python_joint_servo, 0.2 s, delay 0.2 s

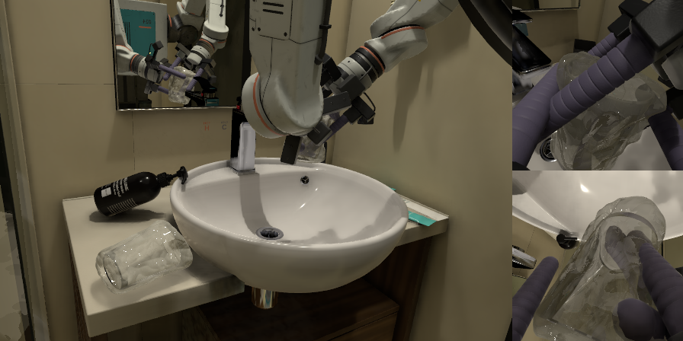R joints 146 7 12 115 82 -32 1, 607 -32 219, 29 64 -71, -72 -34 -60, 79. L joints 140 -8 17 126 -51 71 7, 596 -59 230, 65 -71 -29, -59 -70 39, 78. Torso joints 757. Camera 44 382 361, 82 -49 -31, -50 -87 6
right.servo_j([2.540, 0.115, 0.206, 2.002, 1.426, -0.559, 0.021])
right.gripper.move(0.079)
left.servo_j([2.438, -0.144, 0.290, 2.203, -0.885, 1.232, 0.126])
left.gripper.move(0.078)
torso.move(0.757)

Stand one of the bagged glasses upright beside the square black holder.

right.servo_j([2.538, 0.119, 0.209, 2.002, 1.430, -0.558, 0.016])
right.gripper.move(0.070)
left.servo_j([2.439, -0.139, 0.293, 2.201, -0.887, 1.224, 0.139])
left.gripper.move(0.102)
